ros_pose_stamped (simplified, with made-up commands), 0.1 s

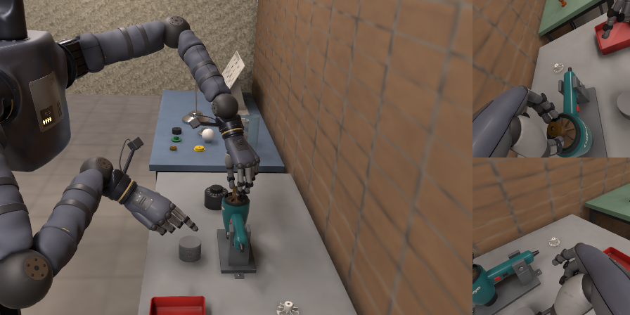R 434 -45 161, 45 55 -71, 77 -63 0, 59, tips 15 -4 124, 15 97 126, 6 44 74, -10 40 66, -22 39 60. L 557 126 169, 0 1 -100, -59 81 1, 28, tips 15 -25 124, 23 -69 125, 6 -68 125, -10 -40 66, -21 -39 60. Camera 612 -1001 735, -5 92 -39, 100 8 5
right_pose: {position: {x: 0.4342, y: -0.0451, z: 0.1605}, orientation: {x: -0.835, y: -0.396, z: -0.345, w: 0.164}}
right_gripper: {position: 0.0588}
right_thumb: {thumb_x: 0.0147, thumb_y: -0.0035, thumb_z: 0.1244}
right_index: {index_x: 0.0150, index_y: 0.0968, index_z: 0.1256}
right_middle: {middle_x: 0.0063, middle_y: 0.0436, middle_z: 0.0740}
right_ring: {ring_x: -0.0097, ring_y: 0.0404, ring_z: 0.0661}
right_little: {little_x: -0.0217, little_y: 0.0387, little_z: 0.0595}
left_pose: {position: {x: 0.5569, y: 0.1261, z: 0.1692}, orientation: {x: -0.309, y: 0.951, z: 0.003, w: 0.000}}
left_gripper: {position: 0.0284}
left_thumb: {thumb_x: 0.0149, thumb_y: -0.0249, thumb_z: 0.1245}
left_index: {index_x: 0.0234, index_y: -0.0686, index_z: 0.1252}
left_middle: {middle_x: 0.0063, middle_y: -0.0680, middle_z: 0.1253}
left_ring: {ring_x: -0.0096, ring_y: -0.0401, ring_z: 0.0657}
left_little: {little_x: -0.0213, little_y: -0.0391, little_z: 0.0596}

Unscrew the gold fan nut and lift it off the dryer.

right_pose: {position: {x: 0.4342, y: -0.0447, z: 0.1605}, orientation: {x: -0.835, y: -0.396, z: -0.345, w: 0.164}}
right_gripper: {position: 0.0582}
right_thumb: {thumb_x: 0.0148, thumb_y: -0.0035, thumb_z: 0.1244}
right_index: {index_x: 0.0151, index_y: 0.0963, index_z: 0.1255}
right_middle: {middle_x: 0.0063, middle_y: 0.0436, middle_z: 0.0742}
right_ring: {ring_x: -0.0098, ring_y: 0.0406, ring_z: 0.0657}
right_little: {little_x: -0.0216, little_y: 0.0386, little_z: 0.0596}
left_pose: {position: {x: 0.5562, y: 0.1274, z: 0.1689}, orientation: {x: -0.231, y: 0.973, z: 0.003, w: 0.001}}
left_gripper: {position: 0.0283}
left_thumb: {thumb_x: 0.0155, thumb_y: -0.0246, thumb_z: 0.1245}
left_index: {index_x: 0.0235, index_y: -0.0689, index_z: 0.1249}
left_middle: {middle_x: 0.0063, middle_y: -0.0686, middle_z: 0.1253}
left_ring: {ring_x: -0.0097, ring_y: -0.0405, ring_z: 0.0659}
left_little: {little_x: -0.0208, little_y: -0.0392, little_z: 0.0590}
